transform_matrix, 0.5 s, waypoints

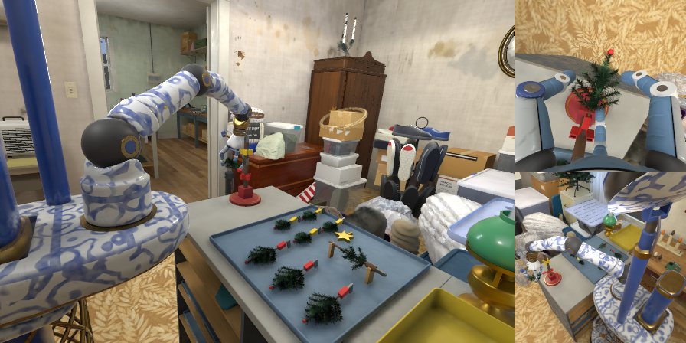R 581 367 140, -3 24 -97, 98 -20 -8, 76, tips 0 -48 147, 38 21 146, -40 23 146. Base. Camera 1 -619 456, 56 77 -29, 81 -58 5
matrix: 0.212 0.977 -0.034 0.581 0.950 -0.198 0.241 0.367 0.228 -0.084 -0.970 0.140; gripper: 0.076; thumb: 0.000 -0.048 0.147; index: 0.038 0.021 0.146; middle: -0.040 0.023 0.146
base: 0.000 0.000 0.000

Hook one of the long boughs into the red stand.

matrix: 0.213 0.977 -0.034 0.581 0.950 -0.198 0.241 0.367 0.229 -0.083 -0.970 0.140; gripper: 0.086; thumb: 0.000 -0.052 0.147; index: 0.043 0.024 0.146; middle: -0.044 0.025 0.146
